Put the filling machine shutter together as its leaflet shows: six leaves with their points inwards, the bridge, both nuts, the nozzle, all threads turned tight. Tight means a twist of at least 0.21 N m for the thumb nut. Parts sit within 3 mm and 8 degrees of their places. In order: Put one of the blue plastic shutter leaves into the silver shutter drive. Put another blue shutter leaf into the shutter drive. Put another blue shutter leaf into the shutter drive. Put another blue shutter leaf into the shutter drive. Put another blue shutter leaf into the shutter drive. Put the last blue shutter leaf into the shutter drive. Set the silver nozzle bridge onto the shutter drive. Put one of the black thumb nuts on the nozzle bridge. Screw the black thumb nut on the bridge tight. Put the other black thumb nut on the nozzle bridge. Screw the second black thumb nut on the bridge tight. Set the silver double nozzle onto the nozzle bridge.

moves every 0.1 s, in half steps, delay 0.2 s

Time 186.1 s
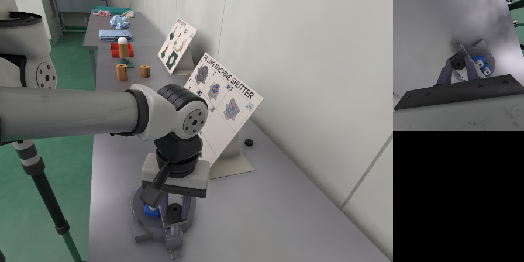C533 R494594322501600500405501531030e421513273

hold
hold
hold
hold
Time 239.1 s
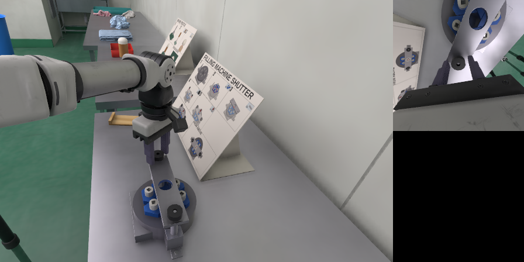C533 R479595363501600501463501407044e432522287

R500500500500392500500
R500500500500392500500
R500500500500390500500
R500500500500390500500
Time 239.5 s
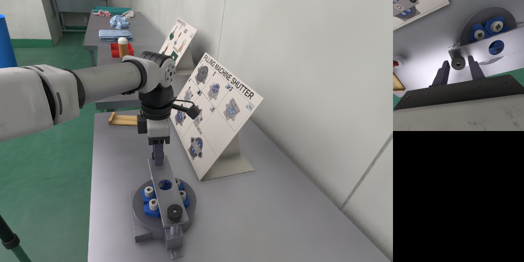C533 R479594363500600501543501410044e432526286

R500500500500392500500
R500500500500392500500
R500500500500390500500
R500500500499390502500
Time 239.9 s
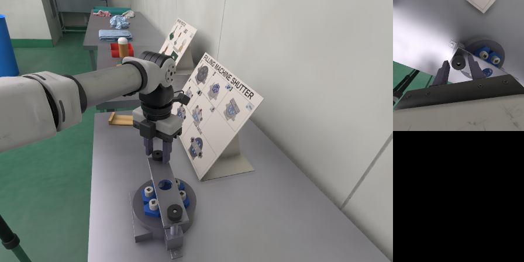C533 R479594363500600501595500470044e433529286

R500500500500392500500
R500498500500392500500
R501498498500390500500
R500500500500390500500
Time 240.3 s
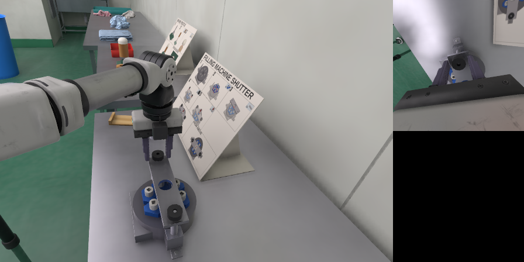C533 R479594363500600500587500549044e433531285

R500502500500392500500
R500500500499392502500
R500500500499390502500
R500500500500390500500
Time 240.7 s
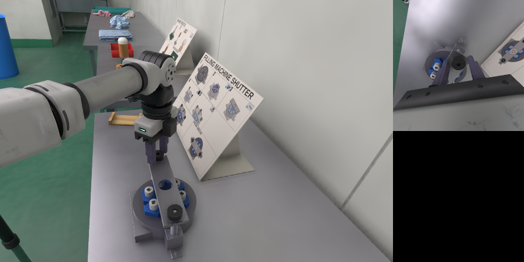C533 R479594363500600500523500597044e433533285

R500500500500392500500
R500500500500392500500
R500500500500398500500
R500500500500436500500
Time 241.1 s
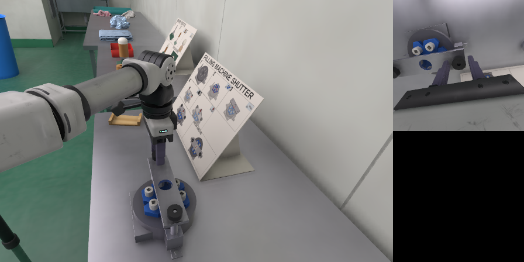C533 R479594363501600500444501583044e433534285

hold
R500500500500496500500
R500500500500500500460
R500500500500500500460
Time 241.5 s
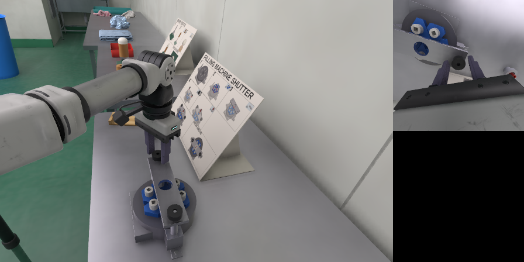C533 R479594363501600500423501564044e433535285

R500500500500500500460
hold
hold
R500500500500500500469
hold
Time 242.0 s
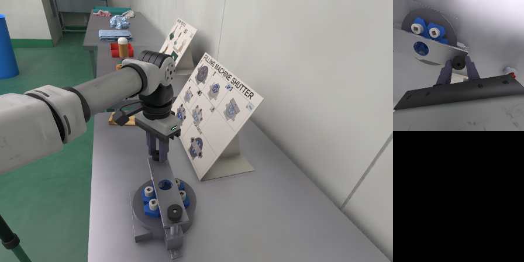C533 R479594363501600500423501564030e433535285

hold
R500500500500546500500
R500500500500592500500e500502500
R500500500500608500500
R500500500500610500500
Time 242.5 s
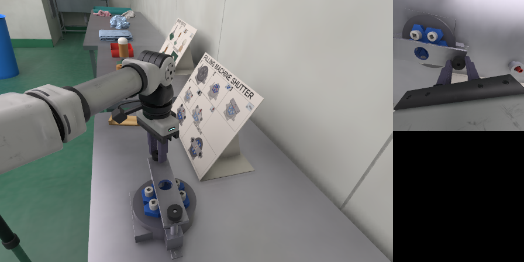C533 R479594363501600500448500586030e433535285

R500500500500610500500
R500500500500610500500
R500500500500608500500
R500500500500608500500
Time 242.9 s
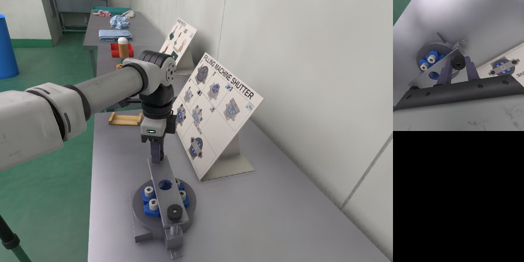C533 R479594363500600500528500596030e433533286

R500500500500610500500
R498500499500610500500
R498500499500610500500
R498500499500610500500e498494499
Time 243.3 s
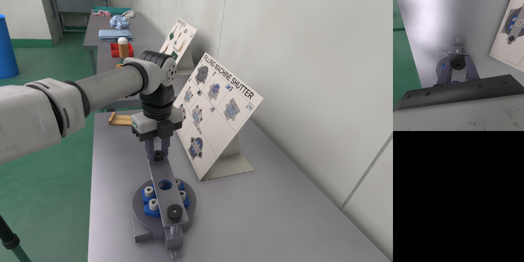C533 R479594363500600501589500545030e433531286

R498500499500608500500
R498500499500608500500
R498500499500610500500
R498500499500610500500
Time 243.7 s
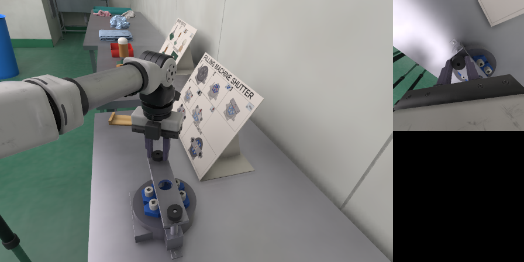C533 R479594363500600501594500466030e433529286

R498500499499610502500
R498500499499610502500
R498500499498608499500
R498500499498608499500e499490502
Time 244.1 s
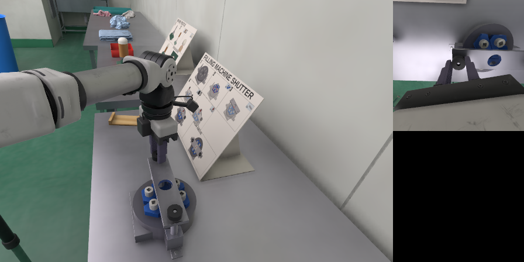C533 R479594363500600501538501407030e432526286

R498500499499610502500
R498500499499610502500
R498500499500610500500
R498500499500610500500
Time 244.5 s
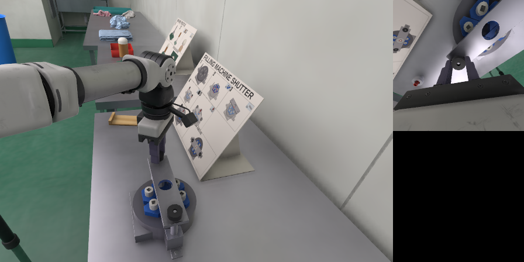C533 R479594363501600501458501409030e432523287

R498500499499608502500
R500500500500608500500
R500500500500610500500
R500500500499602502514
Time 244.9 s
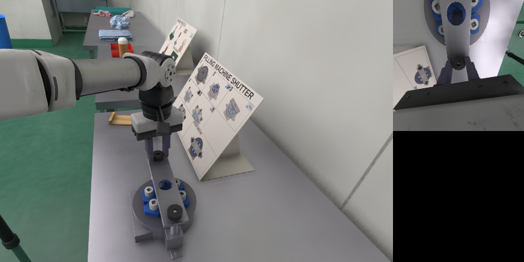C533 R479594363501600501405501469030e431518288

R500500500500564500500
hold
hold
R500500500499492502500
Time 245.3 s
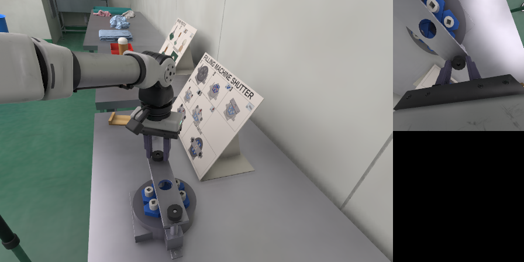C533 R479595363501600501402501517044e431515289

R500500500499454502500
R500500500500414500500
R500500500500396500500
R500500500500390500500
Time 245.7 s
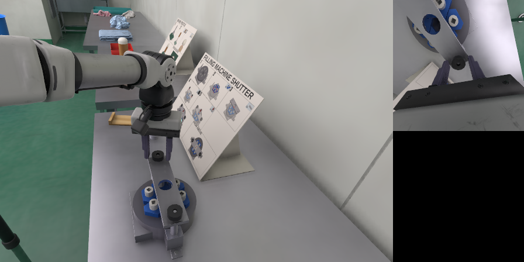C533 R479595363501600500401501484044e431517289

R500500500500390500500
R499500502500392500500
R500500500500390500500
R500500500500390500500
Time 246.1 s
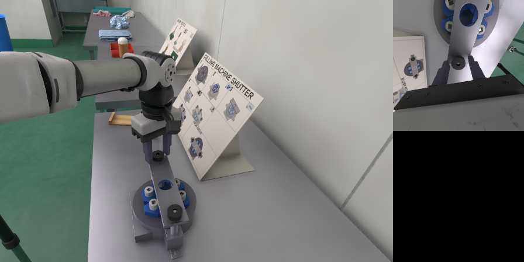C533 R479594363501600500444501417044e432521287

R500500500500392500500
R500500500500392500500
R500500500502390501500
R500500500502390501500
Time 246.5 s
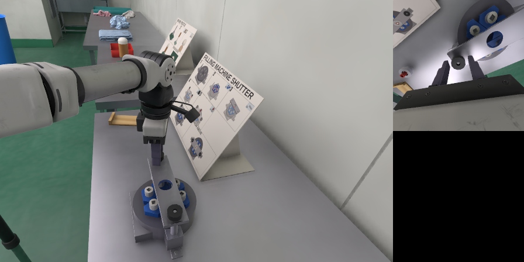C533 R479594363501600501523500403044e432525286

R500500500500392500500
R500500500500392500500
R500500500500390500500
R500500500500390500500
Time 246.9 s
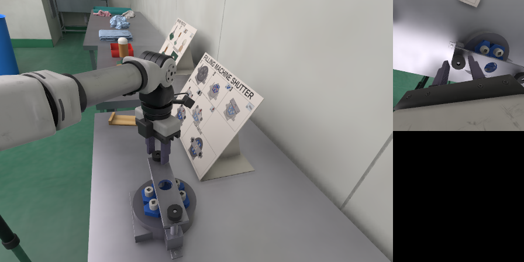C533 R479594363500600501587501451044e433528286

R500502500500392500500
R500500500500392500500
R500500500500390500500
R500500500500390500500
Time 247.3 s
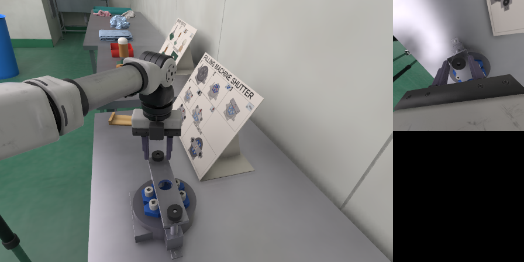C533 R479594363500600501595500530044e433531286

R500500500500392500500
R500500500500392500500
R500500500499390502500
R500500500499390502500
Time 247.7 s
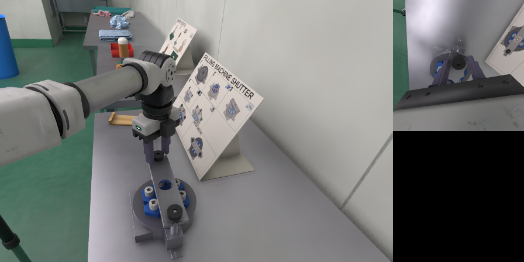C533 R479594363500600500543500590044e433533285

R500500500500392500500
R500500500500392500500
R500500500500390500500
R500500500500398500500
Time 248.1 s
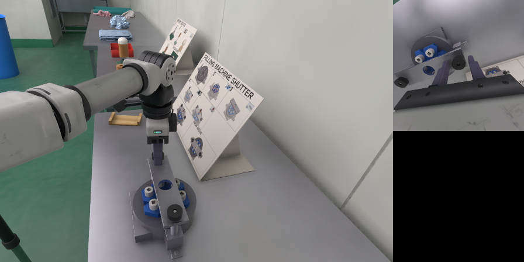C533 R479594363500600500463500593044e433534285

R500500500500436500500
hold
hold
R500500500500500500460
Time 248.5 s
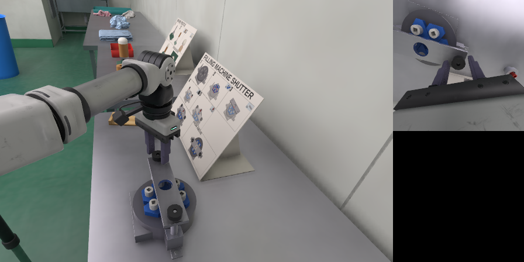C533 R479594363501600500423501564044e433535285

R500500500500500500460
R500500500500500500460
hold
R500500500500500500462
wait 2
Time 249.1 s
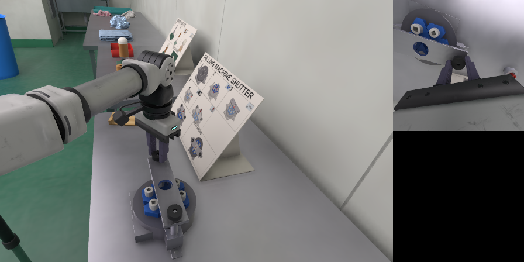C533 R479594363501600500423501564029e433535285

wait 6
R500502500500546500500
R500502500500592500500e500500500
R500502500500608500500
R500502500500608500500
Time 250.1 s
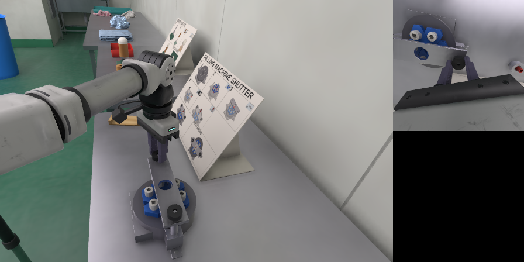C533 R479594363501600500449500586029e433535285

R500502500500610500500
R500500500500610500500
R500500500500608500500
R500502500500608500500
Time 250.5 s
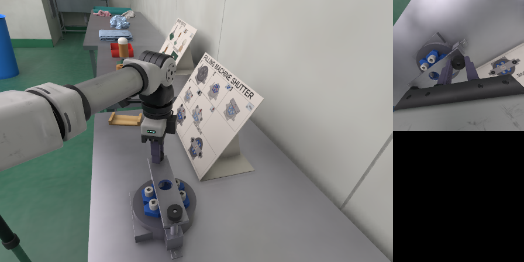C533 R479594363500600500528500596029e433533286

R500502500500610500500e500500500
R500502500500610500500
R500502500500610500500
R500502500500610500500
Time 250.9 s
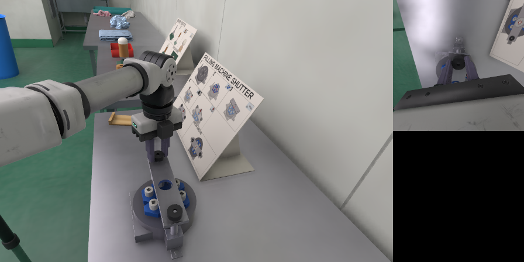C533 R479594363500600501589500545029e433532286

R500502500500608500500
R498502499500608500500
R498502499500610500500
R500502500500610500500
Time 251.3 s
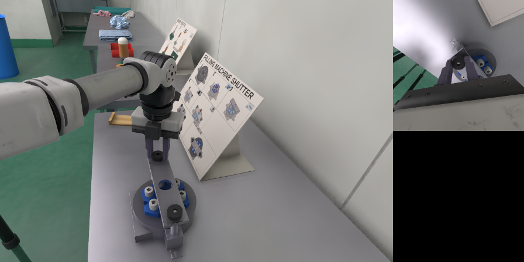C533 R479594363500600501594500466029e433529286

R500502500498610499500
R500500500498608499500
R500500500500608500500
R498500499500610500500
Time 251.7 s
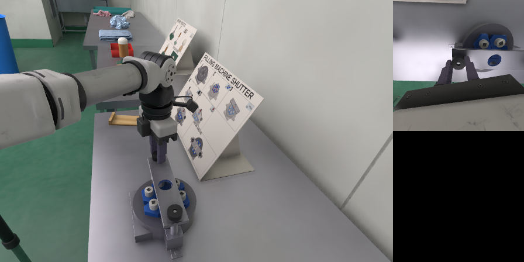C533 R479595363500600501538501408029e432526286

R500500500500610500500e501490506
R500500500500608500500
R500500500500608500500
R500500500500610500500
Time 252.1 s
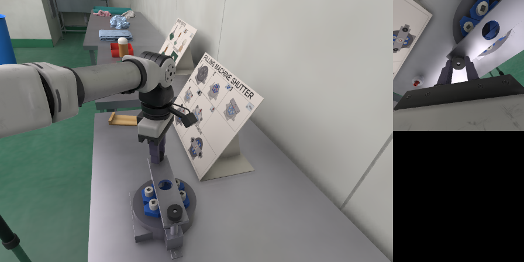C533 R479595363501600501459501409029e432523286

R500500500500610500500
R500500500500610500500
R500500500500610500500
R500500500500602500515
